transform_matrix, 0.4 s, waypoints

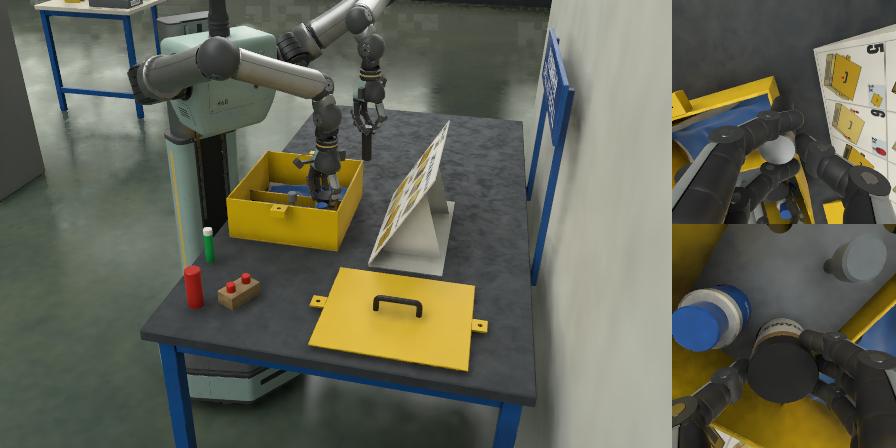R 482 47 101, -2 -1 -100, -99 17 2, 51, tips 0 -36 145, 23 21 147, 0 33 147, -23 25 147. L 428 255 238, 1 -1 -100, 96 27 1, 24, tips 0 17 144, 23 6 142, 0 -25 147, -23 8 142. Base. Camera 1702 -969 912, -66 57 -49, 65 76 1
right matrix: -0.169 -0.985 -0.022 0.482 -0.985 0.170 -0.010 0.047 0.014 0.020 -1.000 0.101; gripper: 0.051; thumb: 0.000 -0.036 0.145; index: 0.023 0.021 0.147; middle: 0.000 0.033 0.147; ring: -0.023 0.025 0.147
left matrix: -0.267 0.964 0.009 0.428 0.964 0.267 -0.008 0.255 -0.011 0.007 -1.000 0.238; gripper: 0.024; thumb: 0.000 0.017 0.144; index: 0.023 0.006 0.142; middle: 0.000 -0.025 0.147; ring: -0.023 0.008 0.142
base: 0.000 0.000 0.000

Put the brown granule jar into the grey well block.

right matrix: -0.169 -0.985 -0.021 0.482 -0.985 0.170 -0.010 0.047 0.013 0.019 -1.000 0.089; gripper: 0.036; thumb: 0.000 -0.008 0.137; index: 0.023 0.007 0.142; middle: 0.000 0.017 0.143; ring: -0.023 0.010 0.142
left matrix: -0.267 0.964 0.009 0.428 0.964 0.267 -0.008 0.255 -0.010 0.007 -1.000 0.238; gripper: 0.009; thumb: 0.000 0.004 0.139; index: 0.023 0.005 0.142; middle: 0.000 -0.003 0.139; ring: -0.023 0.007 0.142
